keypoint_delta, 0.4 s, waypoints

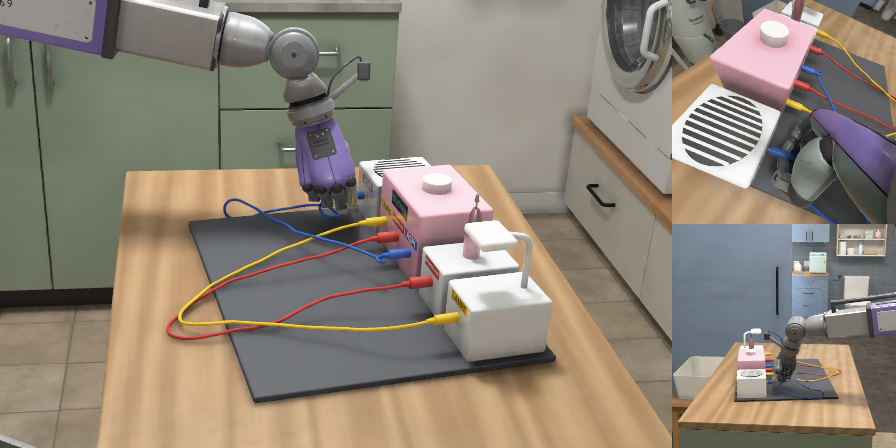R 44 636 1360, 24 88 42, 20 37 -90, 0, tips 17 36 105, 19 55 104, 7 32 70, -8 29 64, -17 31 56. Base. Camera 675, 2 44 90, 100 -4 0

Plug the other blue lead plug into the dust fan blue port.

R507503491494488521494492523t504519486i505480484m500500500r500500499l500500500 B500500500
